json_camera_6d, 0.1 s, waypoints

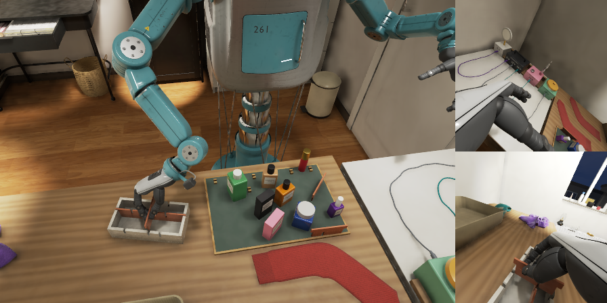R -214 172 809, -12 92 38, -99 -10 -9, 0, tips 16 41 124, 21 54 125, 2 52 125. L 584 -167 828, -73 68 -7, -68 -73 7, 96, tips 15 12 123, 21 -106 124, 4 -106 125. Base. Camera 802, 0 -68 -74
{"right": {"position": [-0.214, 0.172, 0.809], "rotation": [0.043, 0.383, -0.923, -0.992, -0.096, -0.086], "gripper": 0.000, "thumb": [0.016, 0.041, 0.124], "index": [0.021, 0.054, 0.125], "middle": [0.002, 0.052, 0.125]}, "left": {"position": [0.584, -0.167, 0.828], "rotation": [0.005, -0.101, -0.995, -0.685, -0.725, 0.070], "gripper": 0.096, "thumb": [0.015, 0.012, 0.123], "index": [0.021, -0.106, 0.124], "middle": [0.004, -0.106, 0.125]}, "base": [0.000, 0.000, 0.000]}

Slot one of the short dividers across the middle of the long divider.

{"right": {"position": [-0.213, 0.175, 0.813], "rotation": [0.043, 0.380, -0.924, -0.992, -0.096, -0.086], "gripper": 0.000, "thumb": [0.019, 0.070, 0.108], "index": [0.019, 0.034, 0.116], "middle": [0.005, 0.042, 0.119]}, "left": {"position": [0.585, -0.166, 0.828], "rotation": [0.006, -0.101, -0.995, -0.685, -0.725, 0.070], "gripper": 0.096, "thumb": [0.015, 0.012, 0.123], "index": [0.021, -0.106, 0.124], "middle": [0.004, -0.106, 0.125]}, "base": [0.000, -0.001, 0.000]}
